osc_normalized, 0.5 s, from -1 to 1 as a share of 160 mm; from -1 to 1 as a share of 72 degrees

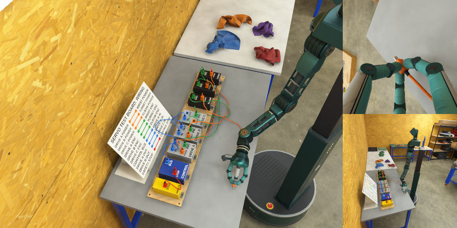R 33 520 66, -34 60 -72, 36 -62 -69, 8, tips 0 -5 148, 14 8 151, -14 8 151. Base. Camera -354 1190 1556, 49 -38 -78, -66 -75 -5

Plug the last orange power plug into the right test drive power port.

[0.010, -0.013, 0.070, 0.028, -0.005, 0.021, 0.67, 0.000, -0.006, 0.010, -0.006, 0.012, -0.006, 0.006, 0.006, -0.006, 0.000, 0.000, 0.000]
